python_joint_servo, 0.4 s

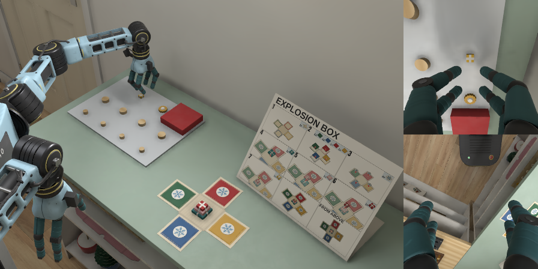R joints 127 40 -91 117 126 -98 -11, 333 -101 294, 0 0 -100, 0 100 0, 112, tips 19 -66 131, 19 66 131, -19 66 131, -19 -66 131. L joints 118 107 -112 72 -98 92 26, 266 697 72, 0 -1 -100, 51 86 -1, 27, tips 18 22 131, 19 -22 131, -19 -22 131, -19 22 131. Torso joints 633. Base. Camera 738 -625 1121, -14 72 -68, 98 19 0
right.servo_j([2.222, 0.706, -1.584, 2.041, 2.202, -1.703, -0.196])
right.gripper.move(0.112)
right.move_thumb(0.019, -0.066, 0.131)
right.move_index(0.019, 0.066, 0.131)
right.move_middle(-0.019, 0.066, 0.131)
right.move_ring(-0.019, -0.066, 0.131)
left.servo_j([2.057, 1.867, -1.950, 1.254, -1.718, 1.613, 0.449])
left.gripper.move(0.027)
left.move_thumb(0.018, 0.022, 0.131)
left.move_index(0.019, -0.022, 0.131)
left.move_middle(-0.019, -0.022, 0.131)
left.move_ring(-0.019, 0.022, 0.131)
torso.move(0.633)
base.move(0.000, 0.000, 0.000)

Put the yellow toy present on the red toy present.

left.servo_j([2.049, 1.865, -1.952, 1.237, -1.724, 1.600, 0.434])
left.gripper.move(0.028)
